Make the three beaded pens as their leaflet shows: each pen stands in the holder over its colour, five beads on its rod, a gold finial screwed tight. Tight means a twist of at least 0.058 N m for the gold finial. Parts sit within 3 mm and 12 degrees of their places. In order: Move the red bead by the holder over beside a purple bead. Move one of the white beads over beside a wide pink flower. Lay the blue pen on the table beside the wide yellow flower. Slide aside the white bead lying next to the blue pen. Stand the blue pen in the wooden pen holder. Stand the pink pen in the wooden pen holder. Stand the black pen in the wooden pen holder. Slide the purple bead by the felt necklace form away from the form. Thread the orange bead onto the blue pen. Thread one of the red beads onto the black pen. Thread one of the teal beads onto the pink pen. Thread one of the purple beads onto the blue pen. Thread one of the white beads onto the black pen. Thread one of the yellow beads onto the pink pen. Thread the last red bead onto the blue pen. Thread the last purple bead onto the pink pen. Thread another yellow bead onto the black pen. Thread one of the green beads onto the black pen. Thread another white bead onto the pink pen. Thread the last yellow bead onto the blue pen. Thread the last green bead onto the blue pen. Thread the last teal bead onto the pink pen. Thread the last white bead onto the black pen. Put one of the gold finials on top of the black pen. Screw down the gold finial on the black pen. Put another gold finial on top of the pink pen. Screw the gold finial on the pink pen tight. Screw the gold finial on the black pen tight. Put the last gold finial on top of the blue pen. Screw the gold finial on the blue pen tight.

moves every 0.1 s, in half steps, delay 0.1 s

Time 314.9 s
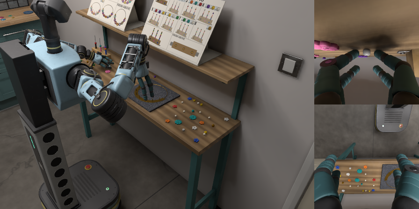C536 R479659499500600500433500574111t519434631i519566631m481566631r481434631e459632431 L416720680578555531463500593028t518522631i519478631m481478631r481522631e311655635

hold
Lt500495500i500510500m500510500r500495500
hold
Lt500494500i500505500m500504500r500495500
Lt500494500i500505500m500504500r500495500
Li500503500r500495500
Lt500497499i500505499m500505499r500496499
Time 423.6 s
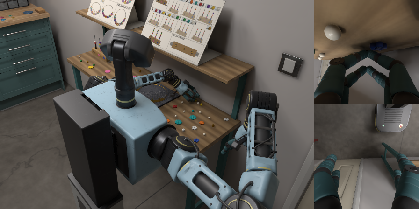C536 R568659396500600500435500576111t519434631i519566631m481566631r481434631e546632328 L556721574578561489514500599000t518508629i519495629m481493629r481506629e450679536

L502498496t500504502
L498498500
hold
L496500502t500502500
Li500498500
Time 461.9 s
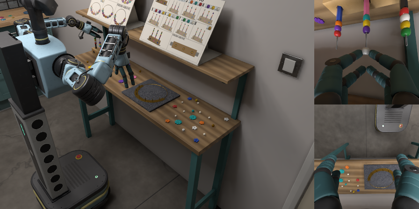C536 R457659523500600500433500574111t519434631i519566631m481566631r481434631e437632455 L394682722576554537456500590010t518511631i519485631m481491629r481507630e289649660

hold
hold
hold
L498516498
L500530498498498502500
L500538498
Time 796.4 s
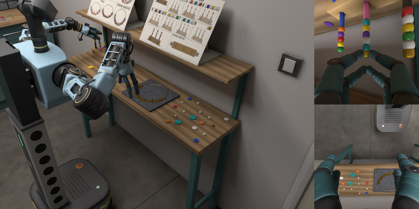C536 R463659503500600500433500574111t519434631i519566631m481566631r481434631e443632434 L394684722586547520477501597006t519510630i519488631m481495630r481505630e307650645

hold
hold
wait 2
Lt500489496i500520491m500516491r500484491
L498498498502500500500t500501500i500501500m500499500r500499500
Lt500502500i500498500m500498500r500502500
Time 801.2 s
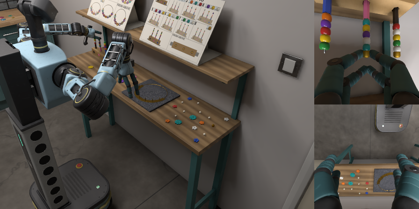C536 R463659503500600500433500574111t519434631i519566631m481566631r481434631e443632434 L393684722552548571420500560006t519511630i519488631m481496630r481506630e301647642

L496498500500538498500t499479489
L496498500500536498500
L496498500500536500500
L498498502502536500500
L498498502502536500500
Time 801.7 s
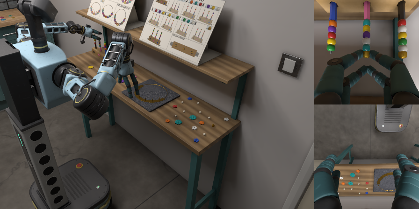C536 R463659503500600500433500574111t519434631i519566631m481566631r481434631e443632434 L393684722570548553440501580006t518511630i519488631m481496630r481506630e299647641

L498498500502538500500
L500498498500538498500
L500496498500538498500
L500496498500538498500
L500496500502538498500
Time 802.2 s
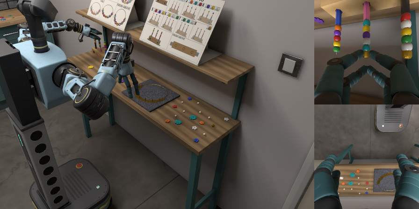C536 R463659503500600500433500574111t519434631i519566631m481566631r481434631e443632434 L393684722581548533462501593006t518511630i519488631m481496630r481506630e303649643

L500496500502536498500e540502518
L500496498502526498500
hold
hold
hold
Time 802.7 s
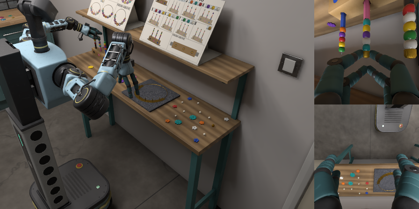C536 R463659503500600500433500574111t519434631i519566631m481566631r481434631e443632434 L394684722586547519478500598007t518511630i519488631m481496630r481506630e308649645

hold
L498498498
hold
Lt500489495i499520491m500517491r500483491
Lt500501500i500500501m500499500r500499500
L498498498500502500500t500502500i500498500m500498500r500502500
Lt500504500i500496499m500496500r500504500
Lt500509500i500492499m500487500r500511500
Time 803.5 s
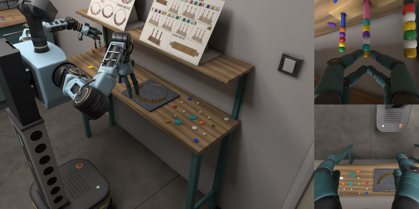C536 R463659503500600500433500574111t519434631i519566631m481566631r481434631e443632434 L394684721586547518479500598011t518513630i519486632m481494631r481508630e308649645

Lt500510500i500492499m500487500r500511500
Lt500505501i500495500r500509501
Li500499500m500494501r500505501
L498498498500496502500
L496500498500476502500m500498500r500502500
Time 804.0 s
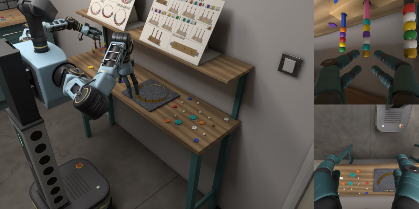C536 R463659503500600500433500574111t519434631i519566631m481566631r481434631e443632434 L394684721586547518479500598027t518521631i519479631m481481631r481519631e308649645

L494500495500456502500m500499500
L493498491500440500500
L495496489500436500500
L501494488502440498500
L505492490502444496500
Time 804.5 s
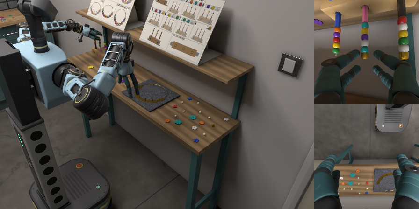C536 R463659503500600500433500574111t519434631i519566631m481566631r481434631e443632434 L392685722576549542452500588026t518521631i519479631m481479631r481521631e300647642

L507492493502446496500
L504494496502444496500
L504494500502426498500
L504492504502408498500
L506490505504420496500
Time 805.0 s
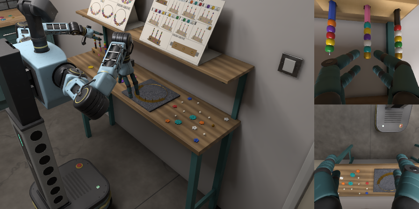C536 R463659503500600500433500574111t519434631i519566631m481566631r481434631e443632435 L393685721554549569421500562026t518521631i519479631m481479631r481521631e300646642

hold
L500494500
L496496500502492500500
hold
hold
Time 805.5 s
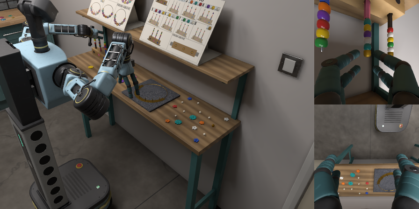C536 R463659503500600500433500574111t519434631i519566631m481566631r481434631e443632434 L393684722527547584405501531026t518521631i519479631m481479631r481521631e308646645

hold
hold
L498500500
hold
Lt500495500i500505500m500505500r500495500
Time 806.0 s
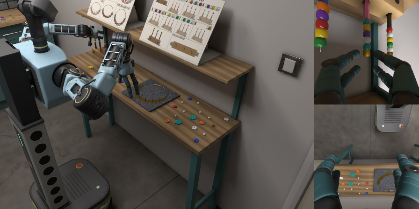C536 R463659503500600500433500574111t519434631i519566631m481566631r481434631e443632434 L393684722527547584405500530026t518521631i519479631m481479631r481521631e308646645

hold
Lt500495500i500505500m500505500
Lt500495500i500505500m500505500r500495500
Lt500495500i500505500m500505500r500495500
Lt501495500i500505500m500505500r500495500
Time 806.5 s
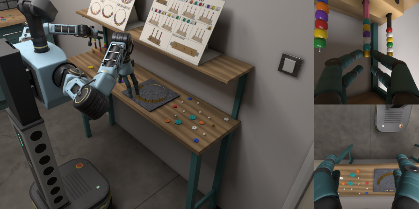C536 R463659503500600500433500574111t519434631i519566631m481566631r481434631e443632434 L393684722527547584405500530013t518514631i519485631m481485631r481515631e308646645

Lt501500500i500501500m500505500r500495500
Li500500499m500505500r500495500
L500498498500502500500m500505500r500495500
L500498498500512500500m500505500r500495500
L498498498500522500500t500499500i500502500m500501500r500499500
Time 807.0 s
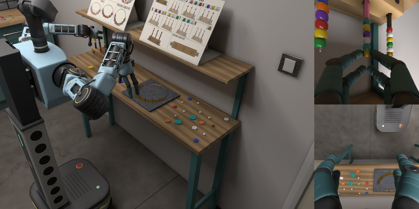C536 R463659503500600500433500574111t519434631i519566631m481566631r481434631e443632434 L393684722528547584405500531012t519514631i519486631m481492631r481508631e308646645

L498500500500532500500t500490496i500515494m500513493r500488493
L498500500500536500500t500482491i500527486m500525484r500476484
L498500500500536500500t500477487i500534478m500532476r500469477
L498498500500536500500
L498498500500538500500m500530478
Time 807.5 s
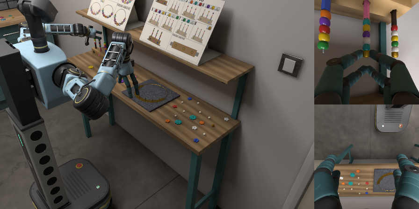C536 R463659503500600500433500574111t519434631i519566631m481566631r481434631e443632434 L393684722545548576414500551007t519510629i519488631m481495630r481505629e303647643

L496498500500538500500t499480489i500534478r500471479
L496498500500538500500
L496498500500536498500
L498498500500536498500
L498498500500536498500
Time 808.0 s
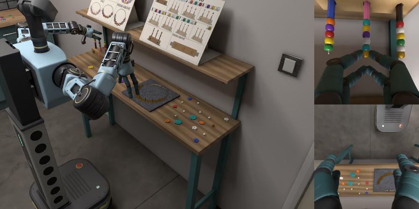C536 R463659503500600500433500574111t519434631i519566631m481566631r481434631e443632434 L394684722563548561431500572007t518510629i519488631m481495630r481505629e299647641

L498498500502536500500
L498498500502536500500
L498498500502538500500
L498498500500538498500
L498496500500538498500
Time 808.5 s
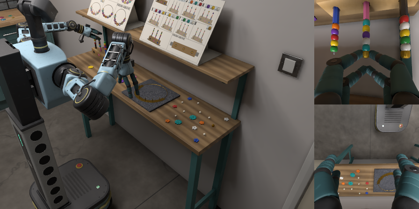C536 R463659503500600500433500574111t519434631i519566631m481566631r481434631e443632434 L393684722577548541453500588007t518510629i519488631m481495630r481505629e301648642

L500496498500538498500
L500496498502538498500
L500496498502536498500
L500496498502526498500t501481490i499534477
L500496498
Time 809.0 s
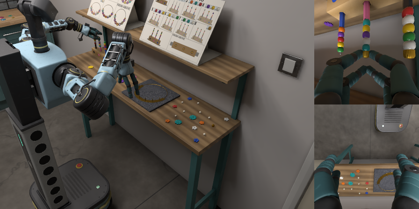C536 R463659503500600500433500574111t519434631i519566631m481566631r481434631e443632434 L394684722586547521476500597007t518510629i519488631m481495630r481505629e307649645

hold
hold
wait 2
Lt500490496i500519491m500517491r500484491
Lt499500500i500500501m500499500r500499500
Lt500502500i500498500m500498500r500502500
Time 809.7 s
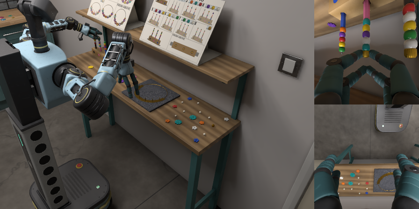C536 R463659503500600500433500574111t519434631i519566631m481566631r481434631e443632434 L394684721586547519479500598007t519511630i519487631m481495630r481505630e308650645

Lt500504500i500496500m500496500r500504500
Lt500509500i500492499m500488500r500512500
Lt500510500i500492499m500488500r500512500
Lt500505501i500496500r500510501
Lm500495500r500506501
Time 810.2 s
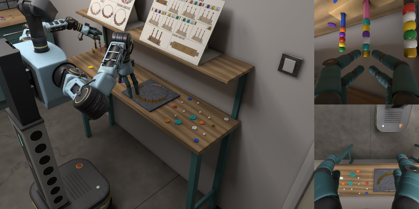C536 R463659503500600500433500574111t519434631i519566631m481566631r481434631e443632434 L394684721586547519479500598024t519519630i519480631m481485631r481515630e308650645

L498500498500486502500
L494500495498460502500
L493500491498438502500
L493496489500432500500m500499500
L499492488502438496500
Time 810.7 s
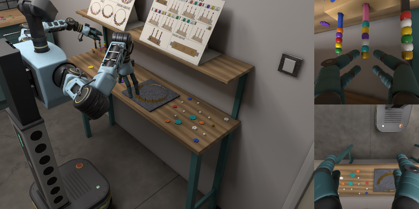C536 R463659503500600500433500574111t519434631i519566631m481566631r481434631e443632434 L393685722580549533462501592026t519520631i519479631m481480631r481520631e302648643

L505492490502444496500
L507494493502446496500
L506496497502432498500
L506494503502416498500
L504488504504426496500
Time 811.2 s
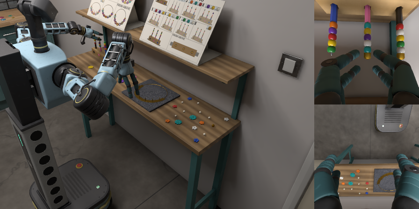C536 R463659503500600500433500574111t519434631i519566631m481566631r481434631e443632435 L393685720560550563427500569025t519520631i519479631m481479631r481520631e299647641

L502486504507452495500
L498490502504476496500
hold
hold
L498500500
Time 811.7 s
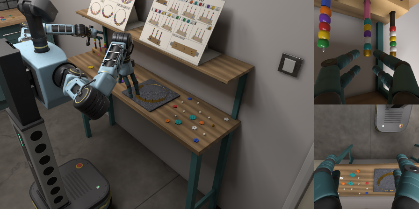C536 R463659503500600500433500574111t519434631i519566631m481566631r481434631e443632434 L393684722537547580409501541025t519520631i519479631m481479631r481520631e305647644

hold
hold
L500500500500500502500
hold
hold
